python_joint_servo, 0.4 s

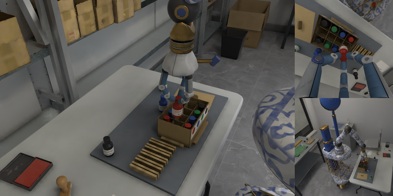R joints -3 31 14 122 -15 28 -74, 431 97 725, 1 0 -100, -21 98 0, 14, tips 0 -16 145, 12 7 145, -13 7 145. Torso joints 411. Base. Camera 90 579 1147, 56 -59 -59, -73 -68 -3
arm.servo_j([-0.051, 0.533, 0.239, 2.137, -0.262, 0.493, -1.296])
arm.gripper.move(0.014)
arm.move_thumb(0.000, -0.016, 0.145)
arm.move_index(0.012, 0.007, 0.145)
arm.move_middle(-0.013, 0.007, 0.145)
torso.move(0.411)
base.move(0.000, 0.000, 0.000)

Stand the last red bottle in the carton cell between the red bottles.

arm.servo_j([-0.066, 0.531, 0.242, 2.150, -0.259, 0.486, -1.278])
arm.gripper.move(0.000)
arm.move_thumb(0.000, -0.008, 0.141)
arm.move_index(0.002, 0.001, 0.140)
arm.move_middle(-0.002, 0.001, 0.139)
